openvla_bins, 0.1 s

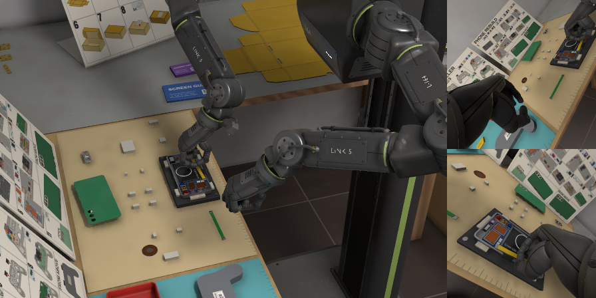R -64 42 1673, 12 80 59, -97 22 -9, 0, tips 15 34 90, 16 44 92, 5 36 58, -8 35 52, -18 33 47. L 38 122 1406, 0 79 61, 100 5 -6, 1, tips 14 -29 91, 15 -49 92, 6 -36 62, -8 -34 55, -18 -33 49. Base. Camera 1084, 0 -79 -61

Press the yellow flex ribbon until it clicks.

128 125 125 128 128 128 16 128 124 128 128 132 128 128 128 129 128 128 128 129 128 129 128 128 128 128 128 128 2 128 128 128 128 128 128 128 128 128 128 128 128 128 128 128 128 128 128
